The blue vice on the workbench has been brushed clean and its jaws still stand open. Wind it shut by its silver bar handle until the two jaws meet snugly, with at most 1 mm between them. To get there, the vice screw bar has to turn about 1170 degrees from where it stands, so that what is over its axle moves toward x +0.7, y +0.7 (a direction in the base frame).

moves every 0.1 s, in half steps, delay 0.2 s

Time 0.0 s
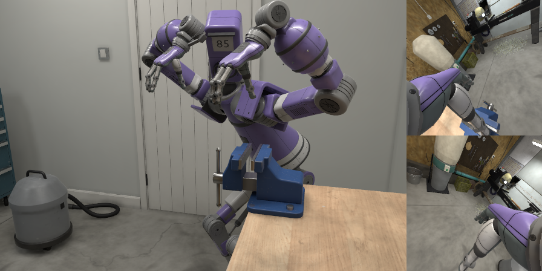C515 R470542557500600500412500453096t515488623i521606624m504606625r487607622e453518628 L519539479500600500588500547096t515512623i521394624m504394625r487393622e593542502

hold
L495504503499502494500
L487512505493504483500
L474522507490506474500
L460532511487506468500
L451544511488506466500
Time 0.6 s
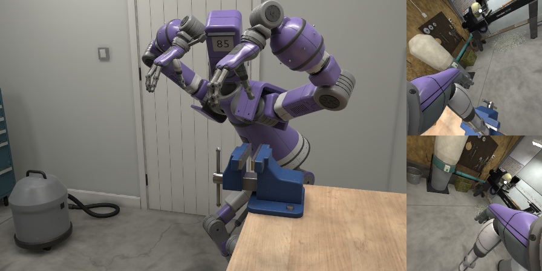C515 R470542557500600500412500453096t515488623i521606624m504606625r487607622e453518628 L517541480511599496589492545096t515512623i521394624m504394625r487393622e591536503

L445554512487508464500
L442562511486508467500
L441570509486508467500
L443578508486506467500
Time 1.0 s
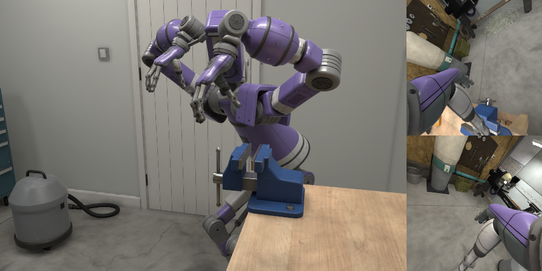C515 R470542557500600500412500453096t515488623i521606624m504606625r487607622e453518628 L507552482535593486587473542096t515512623i521394624m504394625r487393622e581523506

L444586506488506466500
L449594503488508466500
L455598497487508468500e403498489
L470604491486508467500e412530473
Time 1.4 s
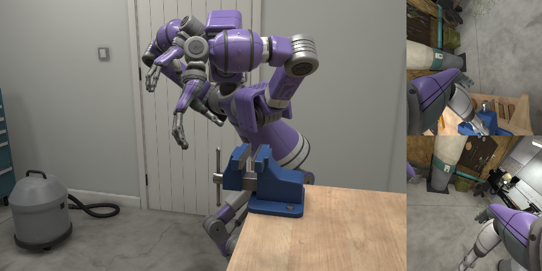C515 R470542557500600500412500453096t515488623i521606624m504606625r487607622e453518628 L496569482556579475580456541096t515512623i521394624m504394625r487393622e563514507

L489604483488508466500e424546466
L507584480490506469500e451548470
L520554482490506478500e478532480
L521530488494504485500e494518489
